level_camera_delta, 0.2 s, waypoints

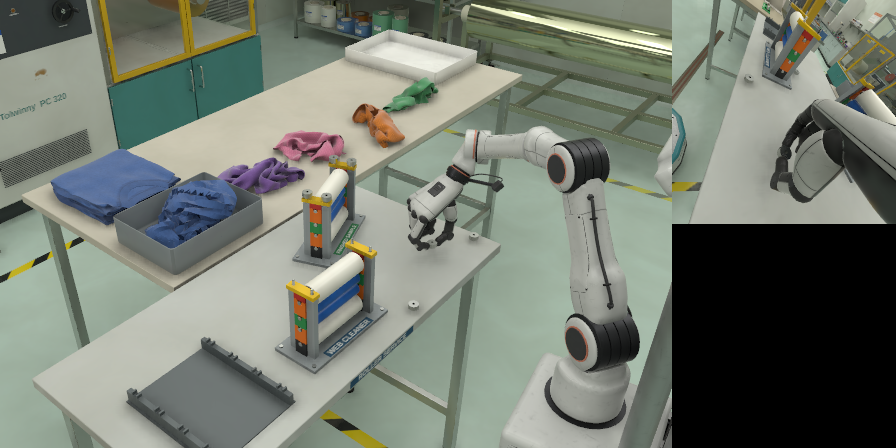R 251 1071 1537, -1 100 0, -89 -1 -46, 8, tips 24 44 154, 25 85 157, 9 62 96, -14 57 86, -30 57 78. Base. Camera 1103, 0 54 84, 100 0 0

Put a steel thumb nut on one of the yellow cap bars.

R471461461500497499492t501506498i501494498m500500497r500501497l500501498 B500500500
